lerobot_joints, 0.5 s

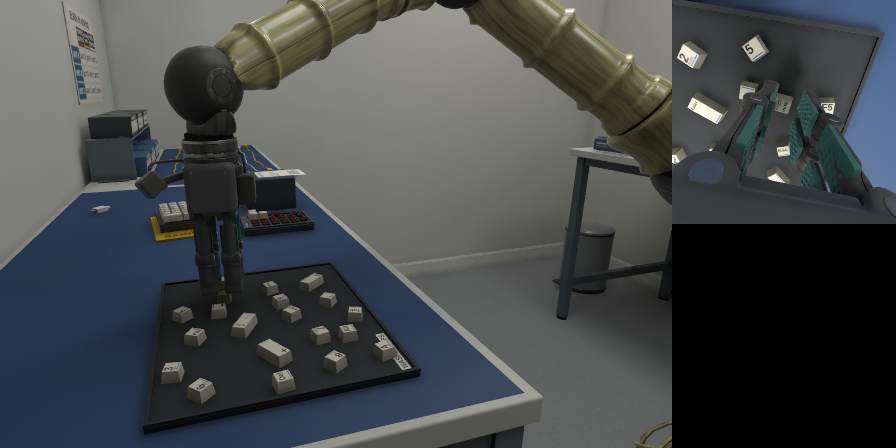R joints 132 12 41 85 -41 -65 33, 814 -17 903, 0 0 -100, 17 -99 0, 24. Torso joints 443. Camera 652 521 1129, 3 -96 -28, -100 -3 -1
{"j1.pos": 131.7, "j2.pos": 11.8, "j3.pos": 40.8, "j4.pos": 85.2, "j5.pos": -40.6, "j6.pos": -65.2, "j7.pos": 33.5, "grip.pos": 21, "t1.pos": 442.7}

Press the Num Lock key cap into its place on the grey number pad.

{"j1.pos": 131.2, "j2.pos": 11.5, "j3.pos": 40.4, "j4.pos": 85.6, "j5.pos": -40.7, "j6.pos": -64.3, "j7.pos": 33.7, "grip.pos": 21, "t1.pos": 442.8}
